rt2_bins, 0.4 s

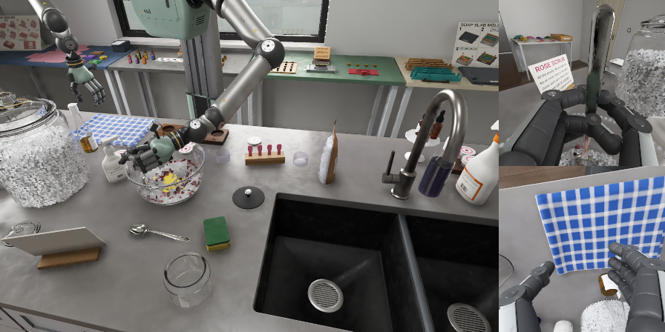R 399 -242 1057, 0 0 -100, -22 98 0, 78, tips 0 -50 145, 23 46 147, 0 46 147, -23 47 147. L 683 284 1074, 87 -46 -15, -47 -89 1, 0, tips 0 29 143, 23 22 118, 0 24 83, -23 26 111. Base. Camera 1113 936 1597, -69 -38 -62, -47 88 -3

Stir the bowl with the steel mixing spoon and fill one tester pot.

0 128 128 128 128 128 128 96 128 128 128 128 128 128 128 128 128 128 128 128 120 169 121 144 155 97 255 128 128 128 128 128 128 128 128 128 128 128 128 128 128 128
